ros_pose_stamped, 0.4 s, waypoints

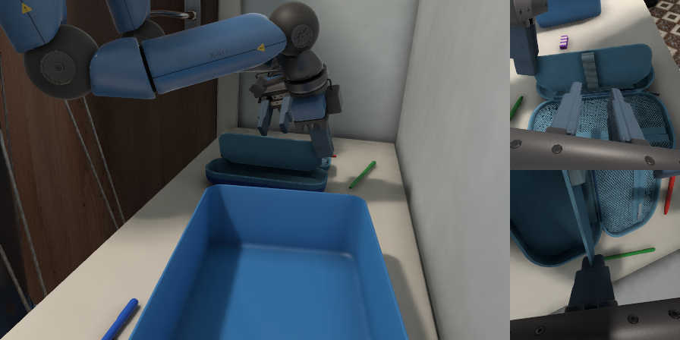R 567 -4 77, 31 32 -90, 12 92 37, 2. L 472 85 87, -8 -84 -53, -93 26 -28, 34. Base. Camera 506 -757 317, -7 93 -36, 99 9 4
right_pose: {position: {x: 0.5670, y: -0.0041, z: 0.0767}, orientation: {x: 0.086, y: 0.970, z: 0.175, w: 0.142}}
right_gripper: {position: 0.0017}
left_pose: {position: {x: 0.4722, y: 0.0850, z: 0.0866}, orientation: {x: 0.475, y: -0.735, z: 0.380, w: 0.299}}
left_gripper: {position: 0.0336}
base: {forward: 0.0000, left: 0.0000, turn_left: 0.000}

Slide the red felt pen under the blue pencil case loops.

right_pose: {position: {x: 0.5668, y: -0.0043, z: 0.0769}, orientation: {x: 0.087, y: 0.970, z: 0.176, w: 0.140}}
right_gripper: {position: 0.0003}
left_pose: {position: {x: 0.4660, y: 0.1170, z: 0.0828}, orientation: {x: 0.327, y: -0.884, z: 0.313, w: 0.117}}
base: {forward: 0.0001, left: -0.0001, turn_left: 0.000}
